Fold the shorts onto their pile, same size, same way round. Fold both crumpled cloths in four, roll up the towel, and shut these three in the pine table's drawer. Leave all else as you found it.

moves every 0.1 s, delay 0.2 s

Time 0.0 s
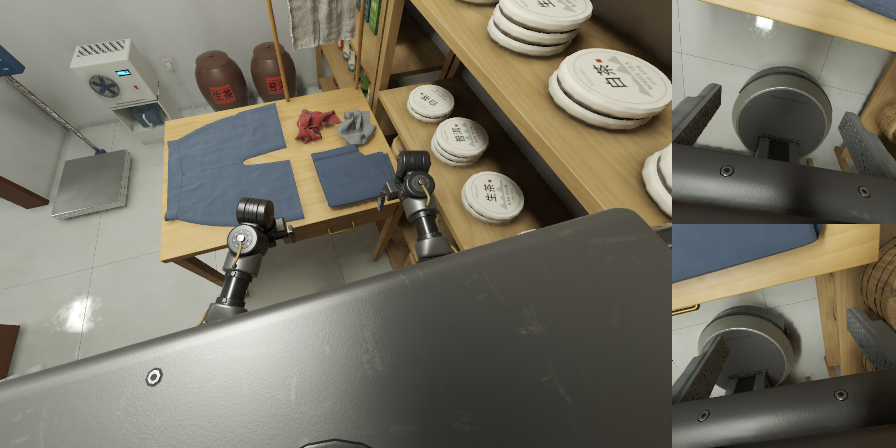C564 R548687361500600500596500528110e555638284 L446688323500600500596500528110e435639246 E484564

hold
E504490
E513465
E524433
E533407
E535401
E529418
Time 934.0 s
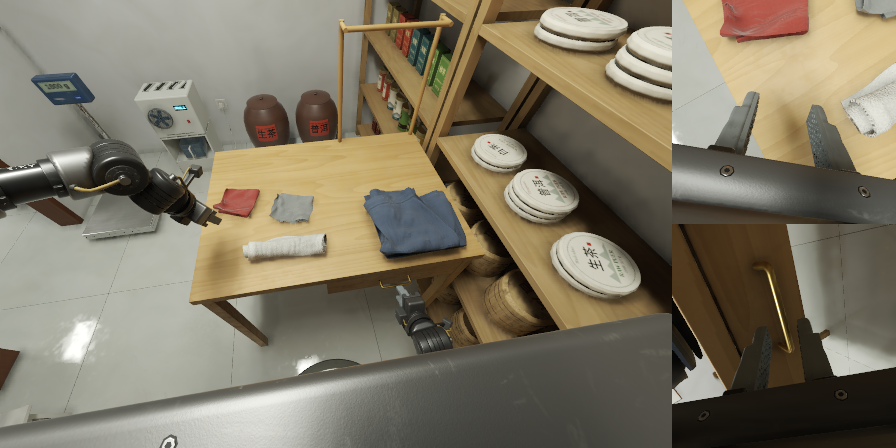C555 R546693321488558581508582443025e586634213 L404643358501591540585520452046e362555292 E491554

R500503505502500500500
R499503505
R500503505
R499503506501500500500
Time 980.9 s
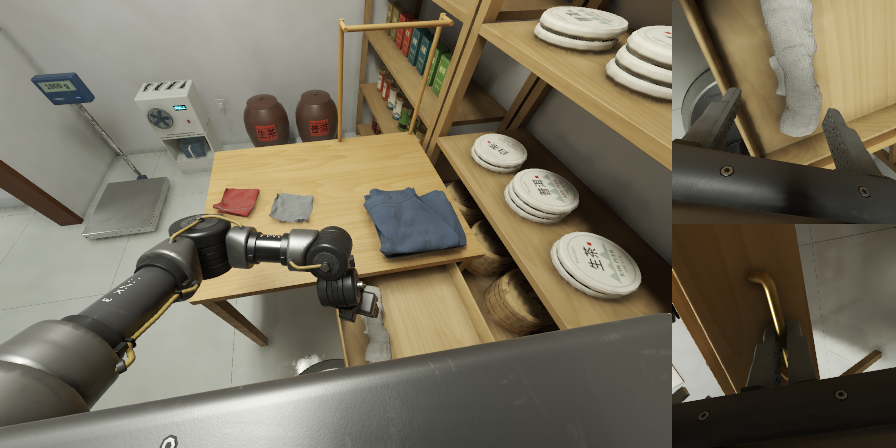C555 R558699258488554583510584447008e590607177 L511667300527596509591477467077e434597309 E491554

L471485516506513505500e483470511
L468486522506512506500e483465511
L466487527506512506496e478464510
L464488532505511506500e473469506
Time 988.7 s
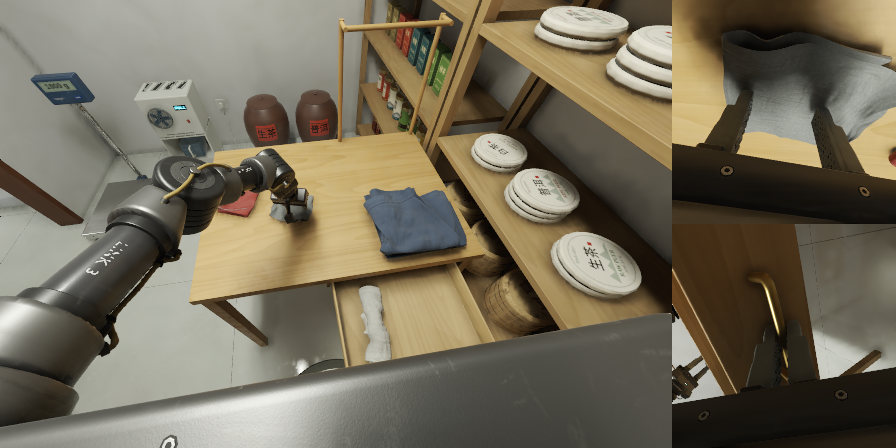C555 R558699258488554583510584447008e590607177 L459672393504593538401500510056e434576318 E491554

hold
hold
L500500501
hold
L500501500
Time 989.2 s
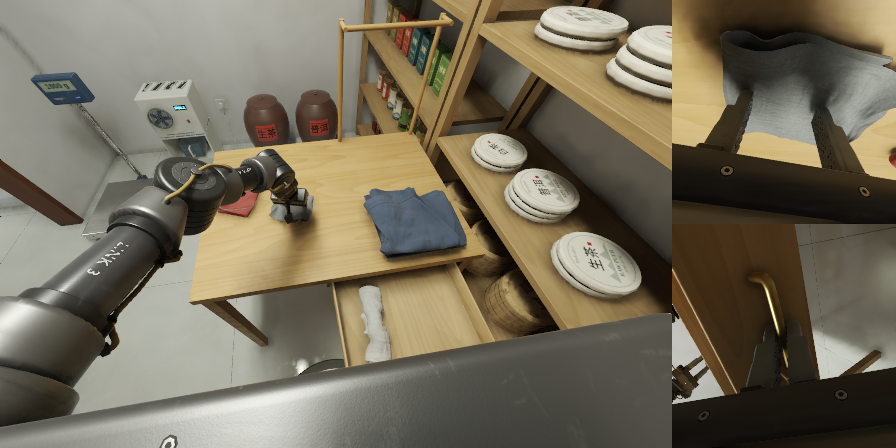C555 R558699258488554583510584447008e590607177 L459672393504593538401500510056e434576318 E491554

hold
hold
hold
hold
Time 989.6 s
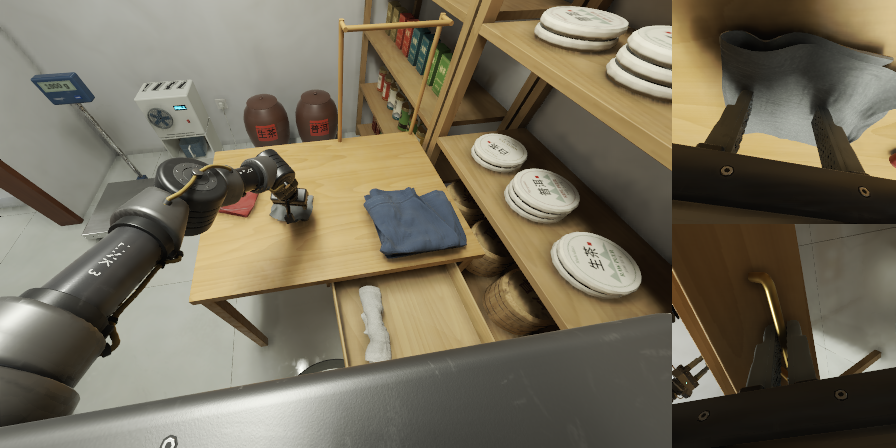C555 R558699258488554583510584447008e590607177 L459673393504593538401500510056e435576318 E491554

hold
L500500501
L500501501
hold
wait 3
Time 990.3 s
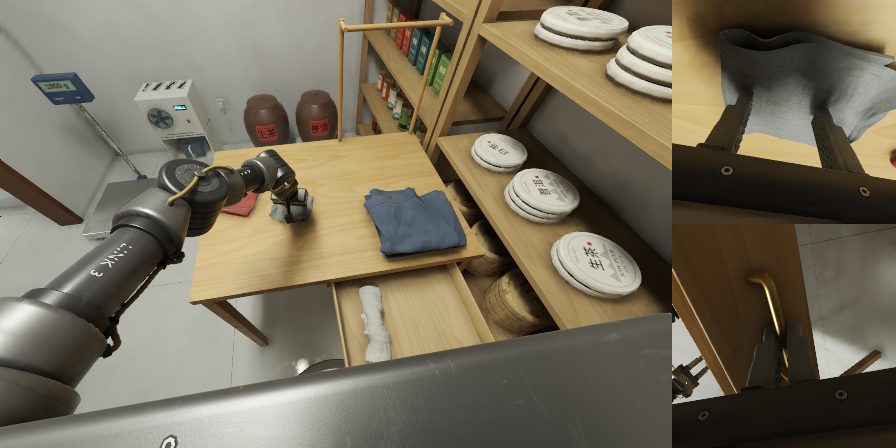C555 R558699258488554583510584447008e590607177 L459673393504593538401500510056e435577318 E491554

L500501500
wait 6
L500501500
hold
hold
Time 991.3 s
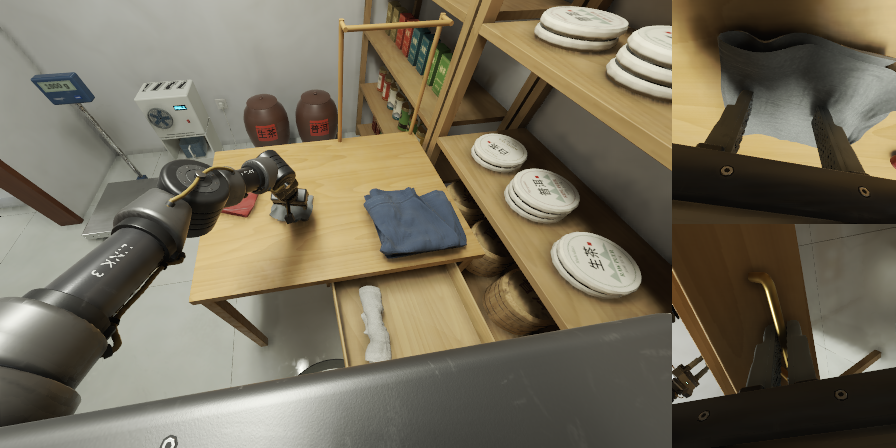C555 R558699258488554583510584447008e590607177 L459673393504593538401500510056e435577318 E491554

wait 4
L501501499
L502501497
L503501494499499500500
L504501490
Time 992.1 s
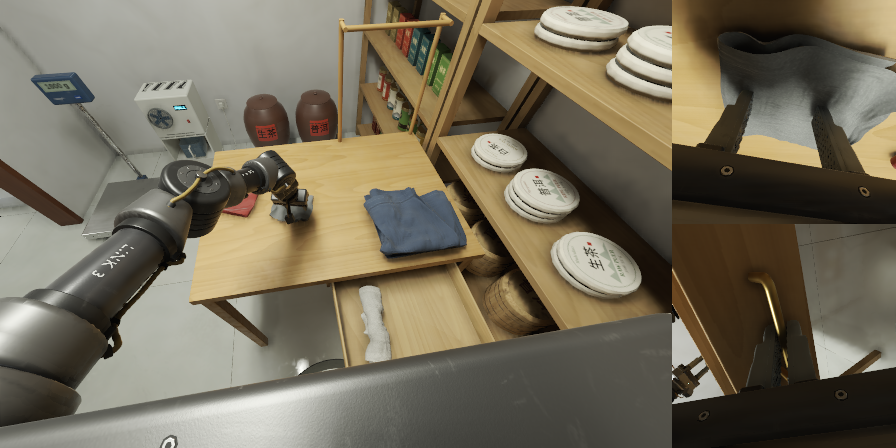C555 R558699258488554583510584447008e590607177 L459673393504593538401500510056e436577318 E491554

L507502486498498500500
L508504483
L510504481498498500500
L509505479498497500500
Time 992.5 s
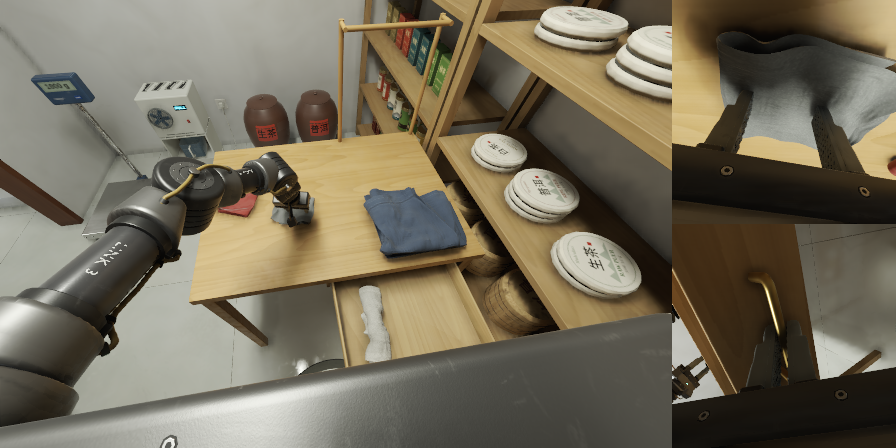C555 R558699258488554583510584447008e590607177 L461674389503593536400500509056e434576318 E491554

L510506478
L511507478498497499500
L511508478497498499500
L511509477497497499500
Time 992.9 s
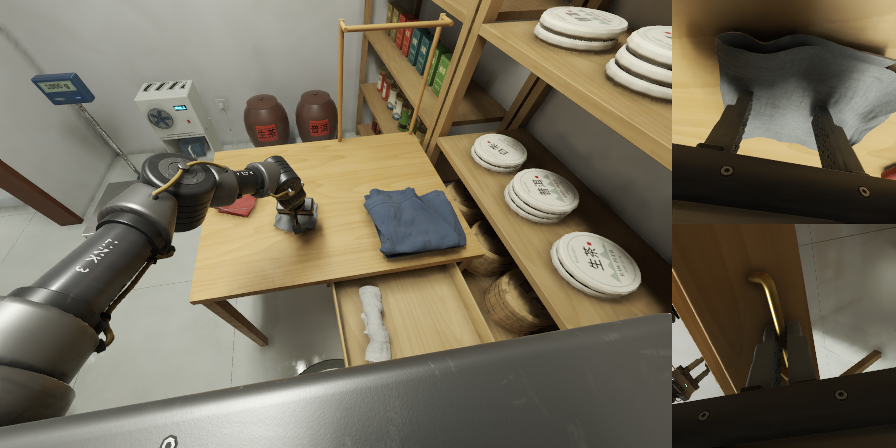C554 R558699259488554583510584447008e590607177 L465674383502593536400499506056e431574319 E491554

L511509476497498499500
L511509476497497499500
L511510476497497499500
L511510476496497499500
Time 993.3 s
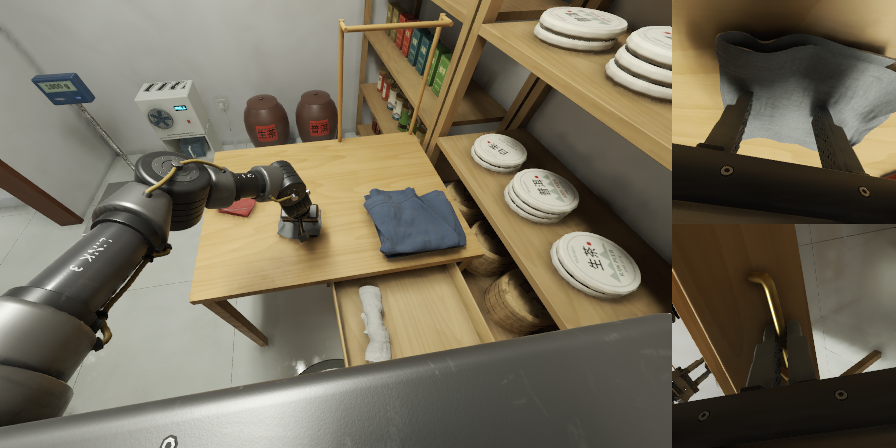C554 R558699259488554583510584447008e590607178 L469674374500594535400500502056e429574319 E491554

L512510475496498499500
L512510475496498499500
L512510475497497499500
L512510475497497499500
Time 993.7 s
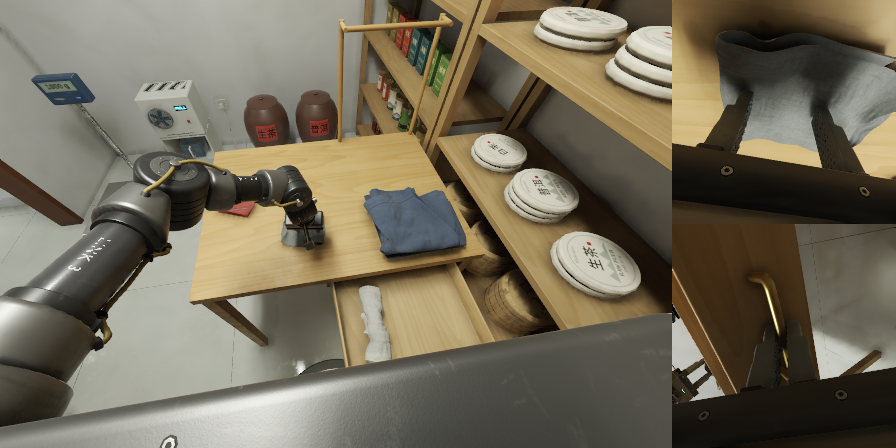C554 R558699259488554583510584447008e590607178 L472674368499594533400499499056e429574319 E491554

L512510475496496499500
L512510475496496499500
L511510476496496499500
L512510475496496499500
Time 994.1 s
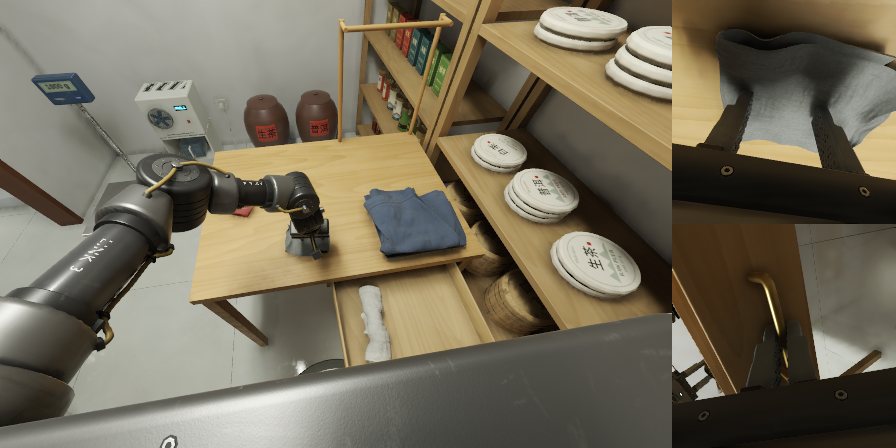C554 R558699259488554583510584447008e591607178 L476674360498595531400499494056e430574319 E491554

L512509476496496499500
L512509476496496499500
L512509476497496499500
L513509475497496499500
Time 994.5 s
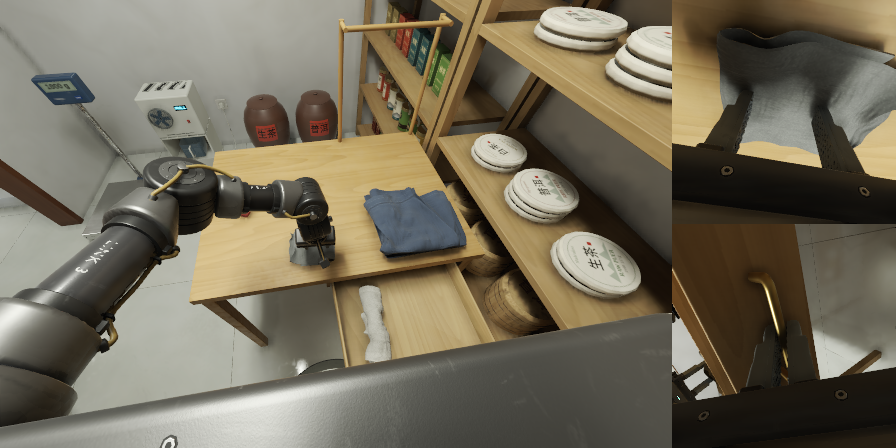C554 R558699259488554583510584447008e591607178 L480674352496596528401499489056e432576318 E491554

L512509477497496499500
L510508479496497499500
L508508483497497499500
L506507487
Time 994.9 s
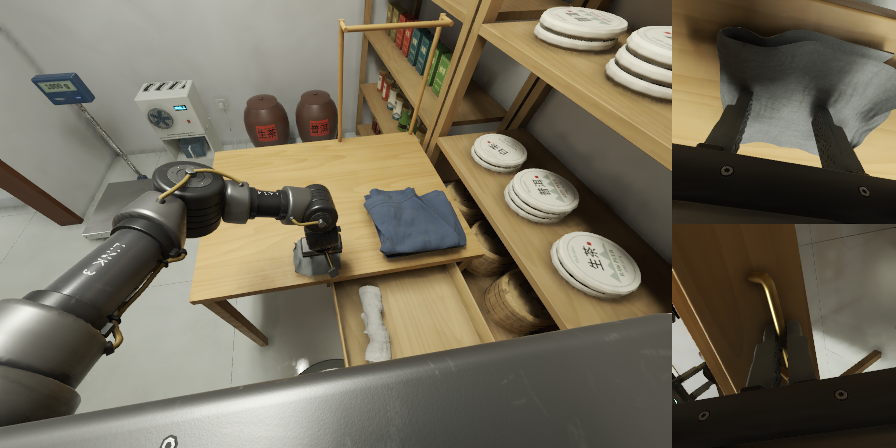C554 R558699259488554583510584447008e590607177 L485674344495597526401499484056e435578318 E491554

L504507491498499499500
hold
hold
hold
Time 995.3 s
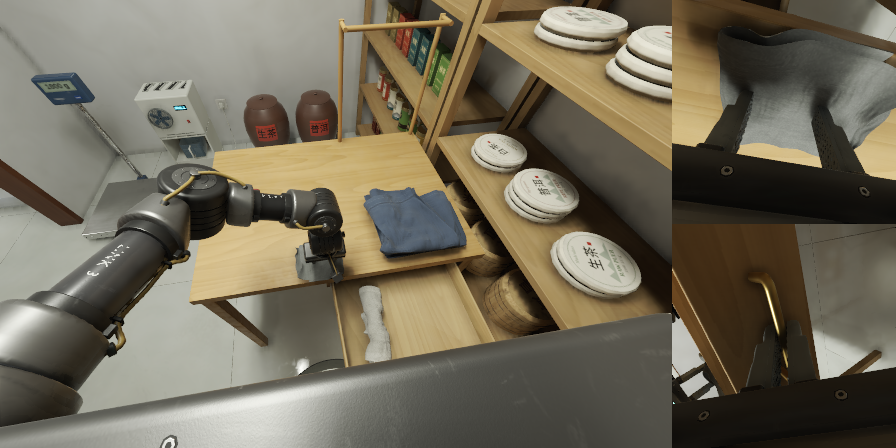C554 R558699259488554583510584447008e590607177 L486674340495597525402499482056e436578317 E491554

L501506497
L501505497
L501504497
L501503498
L500503498
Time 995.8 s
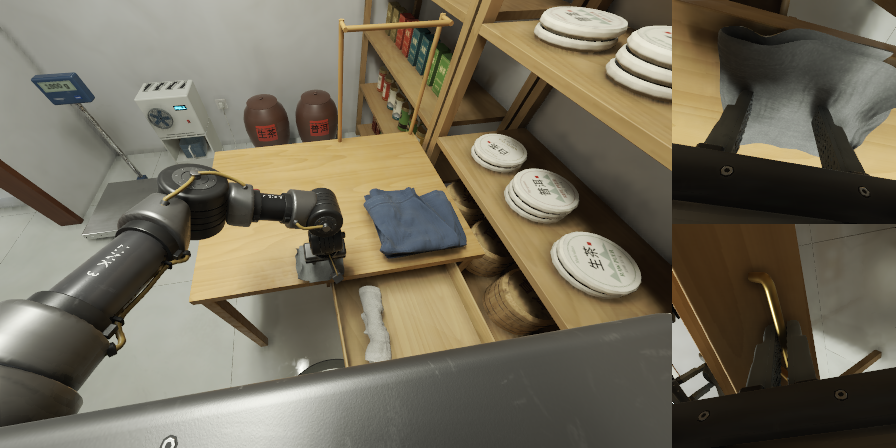C554 R558699259488554583510584447008e590607177 L486674340495597524402499482056e436578317 E491554

L500502498
L500502498
L501502497
L501502495
L502502493
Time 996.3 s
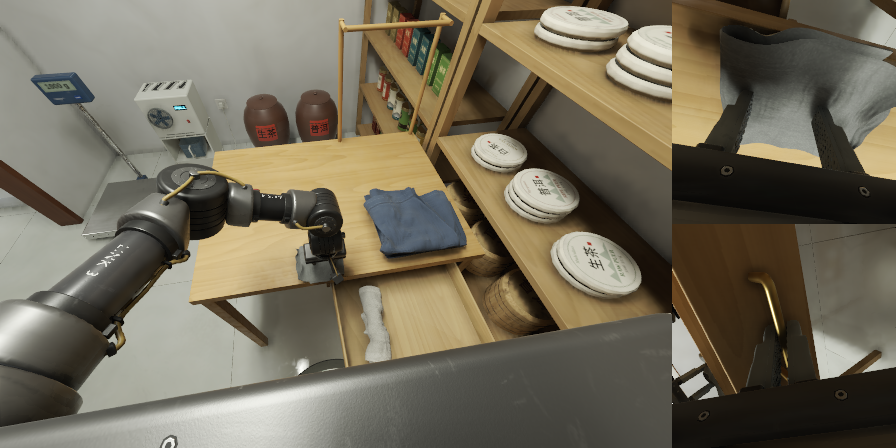C555 R558699258488554583510584447008e590607177 L486674339495597524402500482056e436578317 E491554

L502503492
L502503491
L502503489
L502503488
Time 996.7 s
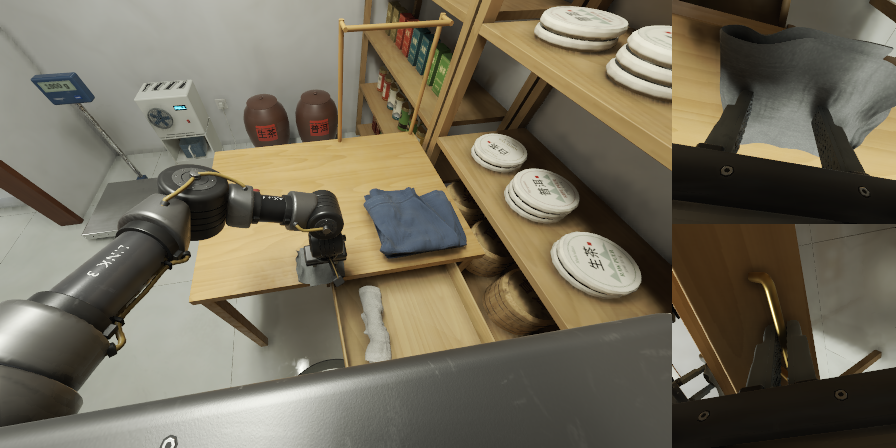C555 R558699258488554583510584447008e590607177 L487674337495597524402500482056e436579317 E491554

L502504490
L502504491
L502504493
L501503495
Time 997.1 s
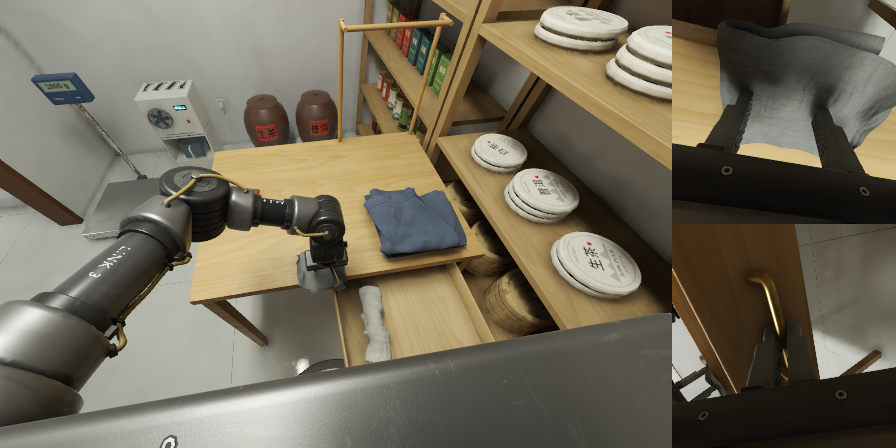C555 R558699258488554583510584447008e590607177 L488674334495597524402500482056e437579317 E491554

hold
L500503498
hold
hold
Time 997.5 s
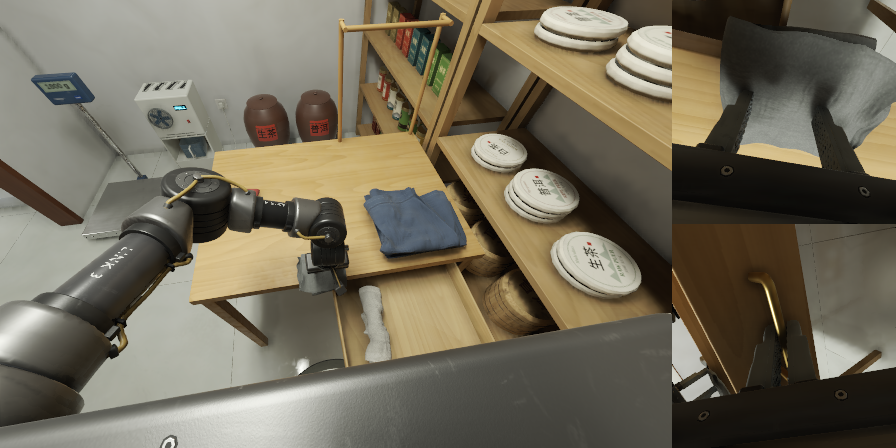C555 R558699258488554583510584447008e590607177 L488674332495597524402500482056e437580317 E491554

hold
R500500500500500500510 L500501499
R500500500500500500508 L500499498
L500497498
R500500500500500500511 L500495499
L500494499
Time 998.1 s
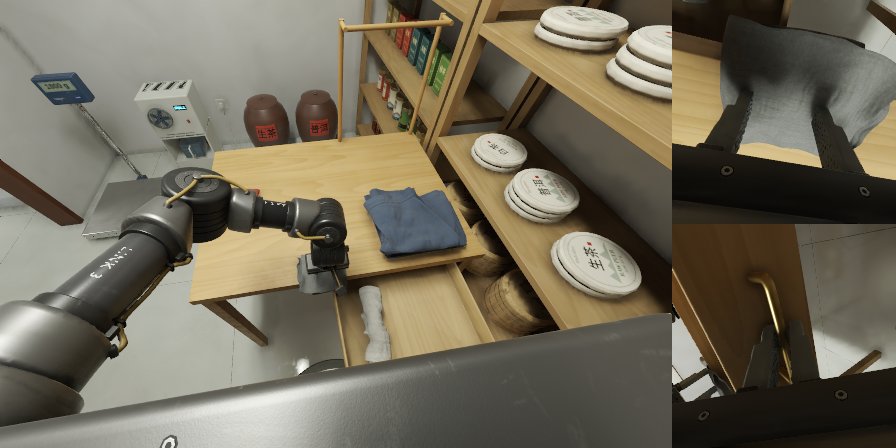C555 R558699258488554583510584447017e590607177 L488674331495597523402500482056e437580317 E491554

L500494499
hold
hold
hold
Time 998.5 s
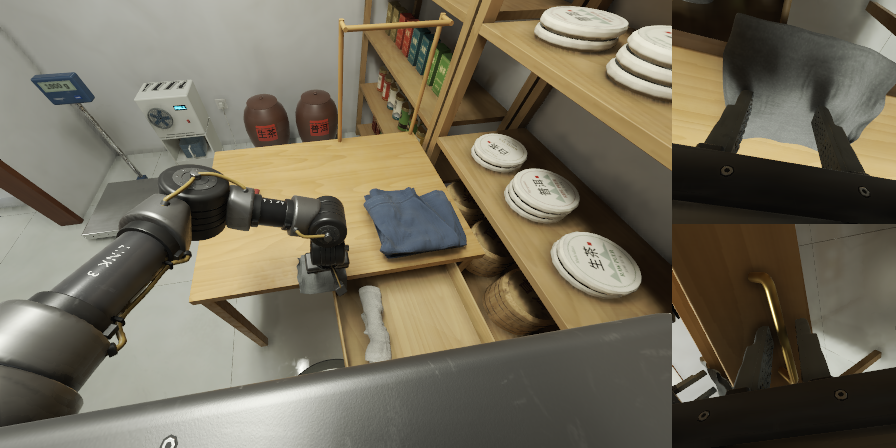C555 R558699258488554583510584447022e590607177 L488672331496597523402500482056e437578317 E491554

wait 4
R500499497 L499494500
R501497493 L498487501501500500500e499483505
R502494487 L495478502501501500500e498474507
R502491484500500500503 L491473504502502500500e493469508
